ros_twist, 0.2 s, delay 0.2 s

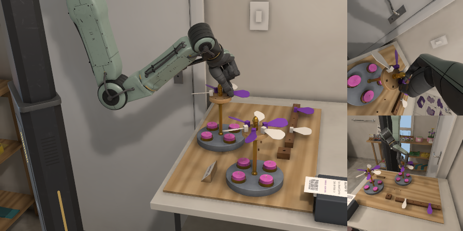R 490 -171 1052, 34 -22 -91, 59 81 2, 2, tips 20 41 149, 22 70 151, 8 54 76, -13 51 68. Base. Camera -269 -1365 1622, 38 83 -42, 90 -44 -6

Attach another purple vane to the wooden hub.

twist: {linear: {x: 0.000, y: 0.000, z: 0.000}, angular: {x: 0.00, y: 0.00, z: 0.00}}
gripper: {position: 0.007}
thumb: {thumb_x: 0.000, thumb_y: 0.000, thumb_z: 0.000}
index: {index_x: 0.000, index_y: 0.006, index_z: 0.000}
middle: {middle_x: 0.000, middle_y: 0.004, middle_z: 0.008}
ring: {ring_x: 0.000, ring_y: -0.001, ring_z: 0.008}
cmd_vel: {linear: {x: 0.000, y: 0.000}, angular: {z: 0.00}}
